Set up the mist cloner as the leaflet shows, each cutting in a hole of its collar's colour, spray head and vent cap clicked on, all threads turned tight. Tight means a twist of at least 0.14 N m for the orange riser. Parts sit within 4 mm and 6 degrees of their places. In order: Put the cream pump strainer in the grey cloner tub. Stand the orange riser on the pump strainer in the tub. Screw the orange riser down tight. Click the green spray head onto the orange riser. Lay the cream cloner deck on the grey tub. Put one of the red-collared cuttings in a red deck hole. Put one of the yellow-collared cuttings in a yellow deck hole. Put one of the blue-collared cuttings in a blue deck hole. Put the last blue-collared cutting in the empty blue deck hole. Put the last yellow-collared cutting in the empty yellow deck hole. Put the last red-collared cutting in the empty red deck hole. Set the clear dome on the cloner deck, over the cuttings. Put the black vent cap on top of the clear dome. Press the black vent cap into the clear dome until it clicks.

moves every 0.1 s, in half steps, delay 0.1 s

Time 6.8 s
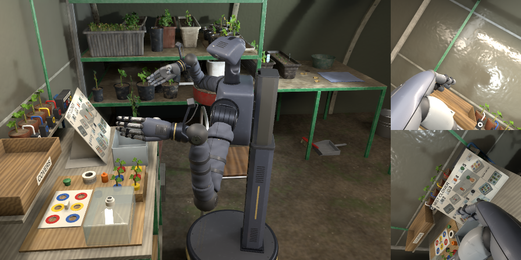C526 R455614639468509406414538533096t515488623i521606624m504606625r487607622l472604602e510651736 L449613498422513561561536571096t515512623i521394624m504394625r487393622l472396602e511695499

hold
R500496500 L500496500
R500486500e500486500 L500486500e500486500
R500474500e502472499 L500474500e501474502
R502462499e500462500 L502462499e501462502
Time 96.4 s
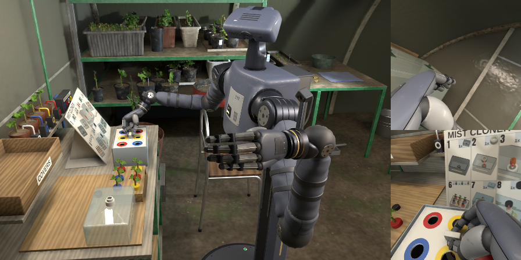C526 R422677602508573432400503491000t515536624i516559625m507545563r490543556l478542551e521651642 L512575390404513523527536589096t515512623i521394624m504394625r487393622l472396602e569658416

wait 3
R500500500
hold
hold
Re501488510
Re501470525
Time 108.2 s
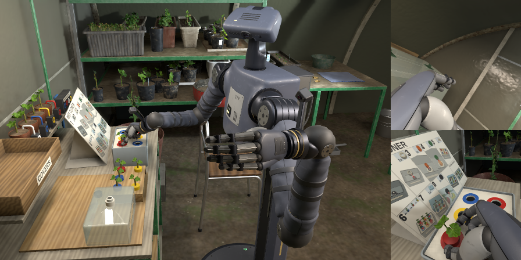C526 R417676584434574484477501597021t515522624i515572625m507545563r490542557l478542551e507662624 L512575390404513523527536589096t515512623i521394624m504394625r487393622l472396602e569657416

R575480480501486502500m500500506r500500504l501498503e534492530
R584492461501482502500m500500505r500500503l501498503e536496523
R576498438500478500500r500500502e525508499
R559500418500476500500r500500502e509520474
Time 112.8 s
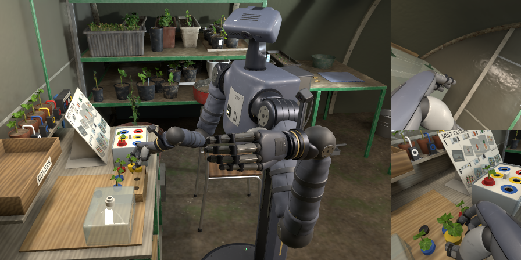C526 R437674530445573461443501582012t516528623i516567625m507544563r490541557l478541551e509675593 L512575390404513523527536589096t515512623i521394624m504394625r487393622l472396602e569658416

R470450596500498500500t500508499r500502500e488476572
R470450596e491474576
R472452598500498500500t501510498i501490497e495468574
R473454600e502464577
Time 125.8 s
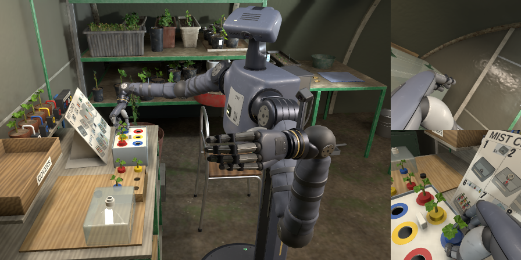C526 R410677617535586463427501431016t515526624i515569625m507545563r490543556l478542551e485632638 L512575390404513523527536589096t515512623i521394624m504394625r487393622l472396602e569658416

R479458514t500492500i500507500m500499505r500500503l500498504
R468442518i500505500m500498507r500499504l500499503
R457426510m500499508r500498507l501498506
R453420495499502498500i500501500m500500506r500499504l501500503
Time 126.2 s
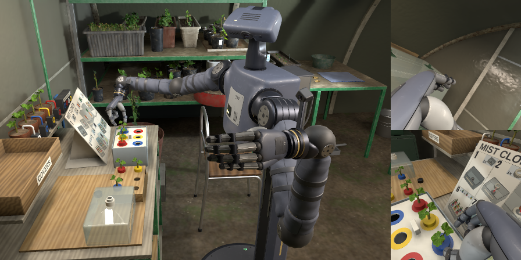C526 R405667620535586463427500431025t515519624i515575625m507543568r490542559l478540554e480628636 L512575390404513523527536589096t515512623i521394624m504394625r487393622l472396602e569657416

R463424467499510498500m500501504r500500504l500500503
R483434440499516498500r500500502l500500502e518502518
R502452422498524499500m500500501r500500502e547522538
R515466408495530497500r500500502l500500501e559526543
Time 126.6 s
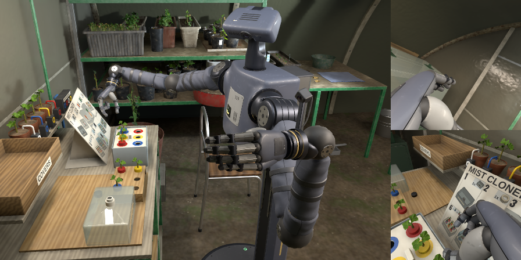C526 R398652611533585460422501438027t515518624i515576625m507544573r490541564l478540558e475622634 L512575389404513523527536589096t515512623i521394624m504394625r487393622l472396602e569658416

R523478400493532498500l500500501
R526486397493532498500r500499501
R528492396493532498500
R530496395493532498500l501499501
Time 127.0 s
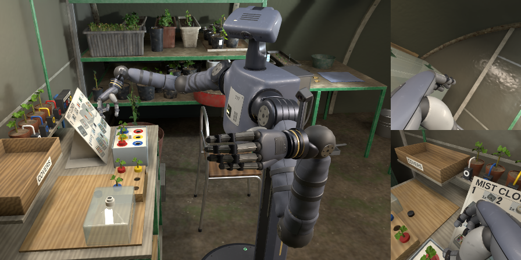C526 R403647589524583450409501458027t515518624i515576625m507543574r490540566l478540559e486627642 L512575390404513523527536589096t515512623i521394624m504394625r487393622l472396602e569658416

R530502397493534498500
R533508399493534498500
R533518401493532498500
R536524402494532500500
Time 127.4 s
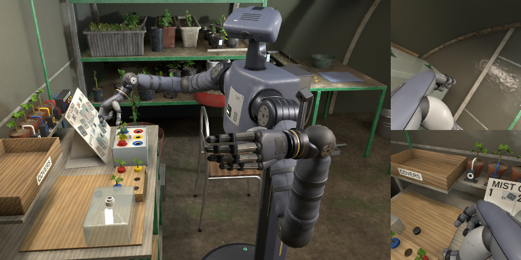C526 R409648567511581442402500481027t515518624i515576625m507543574r490540566l479539560e491629645 L512575390404513523527536589096t515512623i521394624m504394625r487393622l472396602e569658416

R537536406492532500500
R538544410492532500500
R538554416494532500500
R537558418494534502500
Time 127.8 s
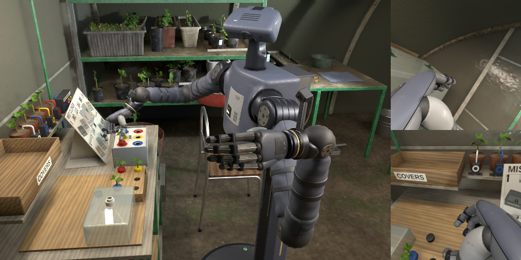C526 R416655549499578438400500501027t515518624i515576625m507543574r490540566l479539560e491639639 L512575390404513523527536589096t515512623i521394624m504394625r487393622l472396602e569658416

R534564423494534502500
R533568426494532502500
R530572431494532502500
R526574438497530503500
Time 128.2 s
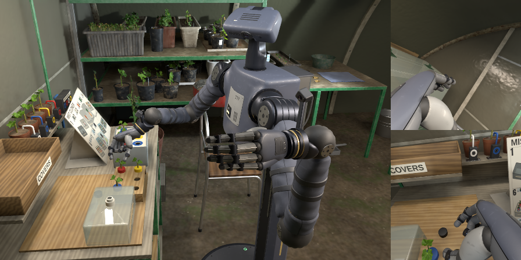C526 R423671530482575436404500528027t515518624i515576625m507543574r490540566l479539560e495658622 L512575390404513523527536589096t515512623i521394624m504394625r487393622l472396602e569657416

R518560455499524502500
R511540472499516502500
R505520488
hold
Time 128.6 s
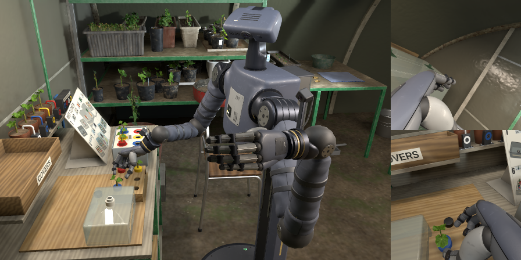C526 R426682521471573438410500543027t515518624i515576625m507543574r490540566l479539560e503670607 L512575389404513523527536589096t515512623i521394624m504394625r487393622l472396602e569657416

hold
hold
R496510495
R492522486
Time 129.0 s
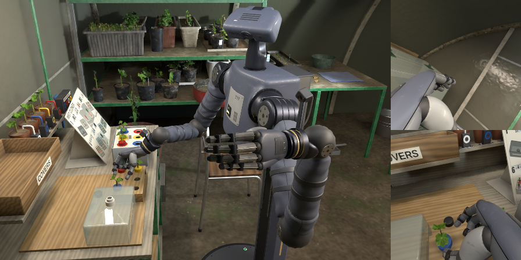C526 R426682521471573439410500543027t515518624i515576625m507543574r490540566l479539560e504670606 L512575390404513523527536589096t515512623i521394624m504394625r487393622l472396602e569658416

R489532478e497504482
R487538477t500504500i500496500e496504478
R490532480t500505500e499506482
R494520487i500496500e500504485
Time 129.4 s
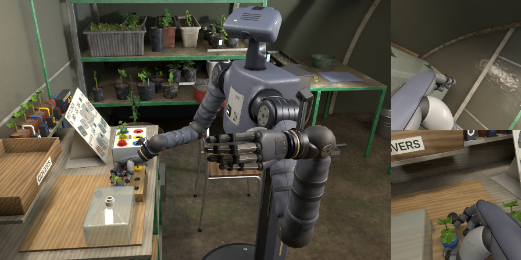C526 R424690516471573439410500543024t515519624i515574625m507543574r490540566l479539560e504671603 L512575390404513523527536589096t515512623i521394624m504394625r487393622l472396602e569657416

R497508497499502498500t500504500i500496500e500502494
R500502500t500504500i500496500
Ri500496500
R500500500t499500500i500499500
Rt500504499i501495499r500500499l500500499
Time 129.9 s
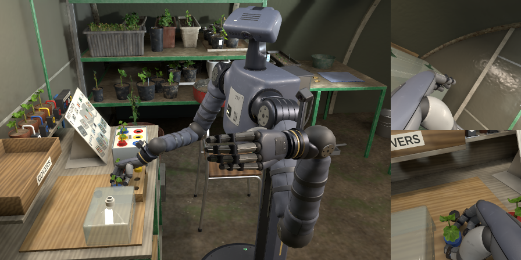C526 R423691515471573439410501543018t515524624i515570625m507543574r490540566l479539560e504672601 L512575390404513523527536589096t515512623i521394624m504394625r487393622l472396602e569658416

Rt500509498i501491498m500500497r500500497l500500497
Rt501511498i501490498l501500497
Rm500500497r500500497
Rt501511498i501490498m500500497r500500497l501501497
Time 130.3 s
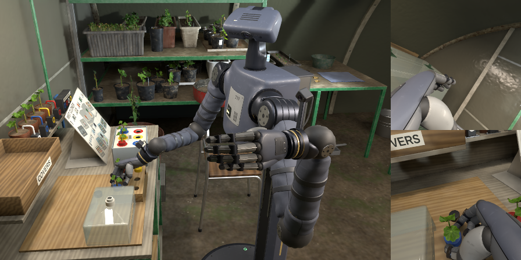C526 R423691515471573439410501543015t515525624i515568625m507543571r490540563l479539557e504672601 L512575390404513523527536589096t515512623i521394624m504394625r487393622l472396602e569658416

Ri501489498m500500497
R500498500m500500497r500500497l500500498
R500488500m500500497r500500497l500500498
R501474502
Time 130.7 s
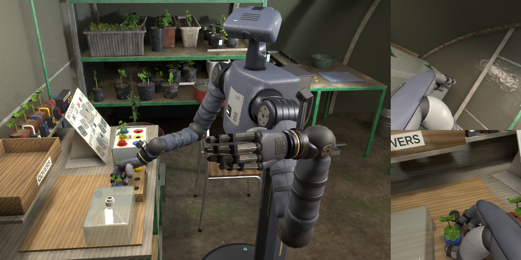C526 R423691515471573439410501543014t515526624i515567625m507543567r491540560l479539554e504672601 L512575390404513523527536589096t515512623i521394624m504394625r487393622l472396602e569658416

R502454508t501511497m500500497r499501498l500501498
R503440516
R508434541e486482537
R511436568t501509498m500501499r500501499l500501499e494474564
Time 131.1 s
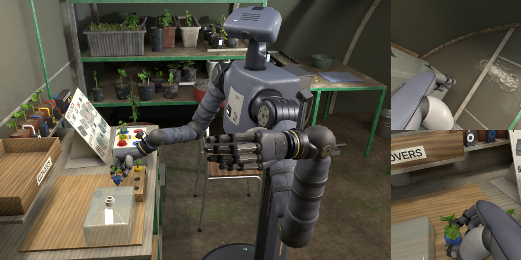C526 R424681518471573438410501543012t515528624i515567625m507543564r490540557l479540552e502671602 L512575390404513523527536589096t515512623i521394624m504394625r487393622l472396602e569658416

R513442586500498500500e505468582
R513450596e512462592
R513456602500498500500m500501499r500502499
R513462602500496500500
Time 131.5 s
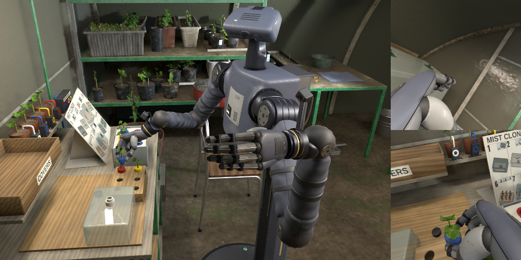C526 R427669537471573438410500543013t515528624i515567625m507544563r490541557l478541551e502664618 L512575390404513523527536589096t515512623i521394624m504394625r487393622l472396602e569658416

R514472604
R515482608500498500500
R514490606500498500500e557400602
R513498600499498498500e559396589
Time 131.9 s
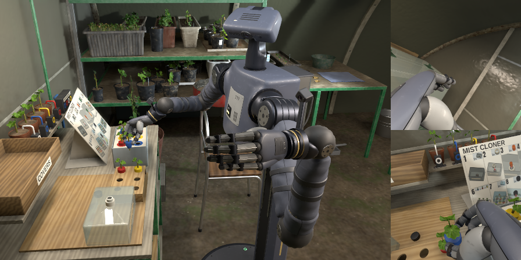C526 R430663560472573438409500541013t515528624i515566625m507545562r490543556l478541551e511650641 L512575390404513523527536589096t515512623i521394624m504394625r487393622l472396602e569658416

R512508599499496498500e576428559
R510516599e586456537
R506516586e567468522
R501512560502500501500
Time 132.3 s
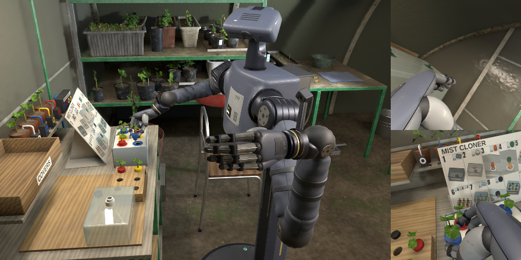C526 R433665581475573437408501539013t515528624i515566625m507545562r490543556l478541551e527633655 L512575390404513523527536589096t515512623i521394624m504394625r487393622l472396602e569658416

R499508532
R499502511500500500500
R501500502
hold
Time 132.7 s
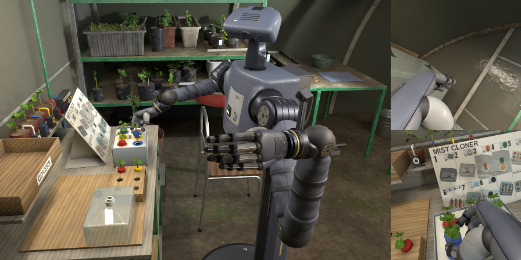C526 R433666587474573437408501538013t515528624i515566625m507545562r490543556l478541551e533630657 L512575390404513523527536589096t515512623i521394624m504394625r487393622l472396602e569658416

hold
hold
R500508500
R502518499
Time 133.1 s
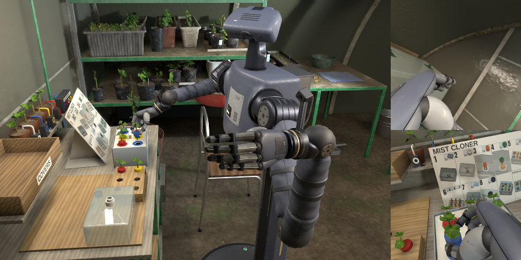C526 R433666587474573437408501538013t515528624i515566625m507545562r490543556l478541551e533630657 L512575390404513523527536589096t515512623i521394624m504394625r487393622l472396602e569658416

R502528499
R500534500501500502500
R500536500
R500534500
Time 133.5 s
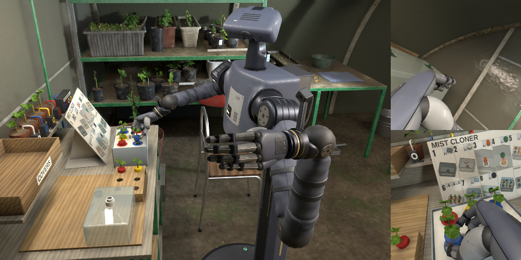C526 R433673587474573437408500538013t515528624i515566625m507545562r490543556l478541551e534633655 L512575390404513523527536589096t515512623i521394624m504394625r487393622l472396602e569658416

R500526500
R500518500
hold
R502502499
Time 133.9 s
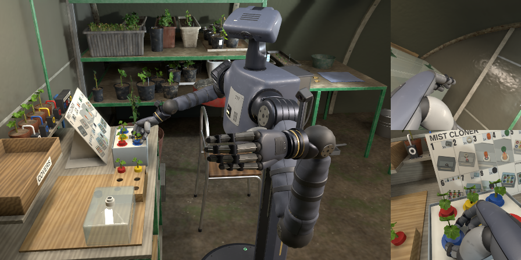C526 R433678587474573437408500538013t515528624i515566625m507545562r490543556l478541551e535636654 L512575390404513523527536589096t515512623i521394624m504394625r487393622l472396602e569658416

hold
hold
Rt500506499i501493498
Rt500502500i500497500
Rt500499500i500501500
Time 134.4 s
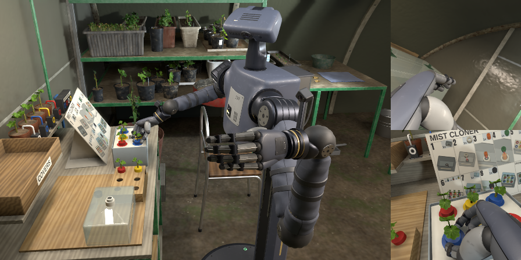C526 R433678587474573437408500538013t515527624i515566625m507545562r490543556l478541551e535636653 L512575390404513523527536589096t515512623i521394624m504394625r487393622l472396602e569658416

R501500502t500498500i500502500
R502492508t500497500i500503500
R508480512t500496500i500504500e506472513
R526468519500502500500t500493500i500507500m500499505r500500503l500500503e529466514
